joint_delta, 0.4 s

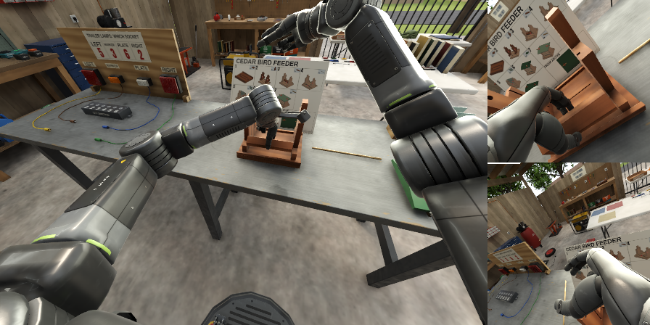R joints 100 -1 -46 43 73 -53 60, 696 123 381, 1 90 -43, 100 -2 0, 54, tips 15 12 125, 24 81 125, 6 81 125, -10 40 66, -22 39 59. L joints 84 21 -69 83 45 -84 54, 624 74 86, 1 3 -100, -100 2 -1, 39, tips 16 -20 124, 24 -74 125, 7 -74 126, -10 -43 56, -22 -42 51. Torso joints 230. Base. Head 16 40. Camera 126 24 479, 67 21 -71, 27 -96 -3

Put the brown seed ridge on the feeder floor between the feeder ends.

R500500500501500500501500t500499500i500500500m500500500r500501500l501500499 L503455501375494560443485t501486497i500507499m500507498r500500500l501501501 B500500500
